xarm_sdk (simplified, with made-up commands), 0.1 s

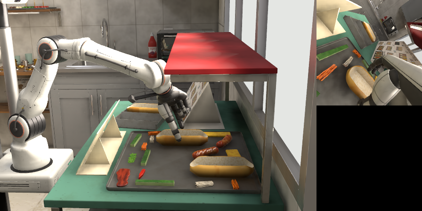R 680 -47 58, 35 1 -94, -1 100 0, 106, tips 21 3 177, 34 130 178, 9 130 178, -14 57 94, -30 55 84. Base. Camera 720 -1406 540, -8 96 -27, 100 8 -2
arm.set_servo_cartesian([680.5, -46.5, 58.2, 180.0, 20.6, -179.2])
arm.set_gripper_position(662)
arm.move_thumb(21.0, 2.5, 176.5)
arm.move_index(33.7, 129.7, 178.2)
arm.move_middle(8.8, 130.2, 178.1)
arm.move_ring(-14.2, 56.9, 93.7)
arm.move_little(-30.4, 55.4, 84.4)
base.move(0.0, 0.0, 0.0)

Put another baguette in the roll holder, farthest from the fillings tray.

arm.set_servo_cartesian([680.1, -47.4, 45.1, 180.0, 20.0, -179.4])
arm.set_gripper_position(661)
arm.move_thumb(20.8, 2.7, 176.5)
arm.move_index(33.6, 130.2, 178.2)
arm.move_middle(8.8, 130.4, 178.1)
arm.move_ring(-14.2, 57.3, 93.6)
arm.move_little(-30.0, 55.5, 84.1)
base.move(0.2, 0.1, 0.0)
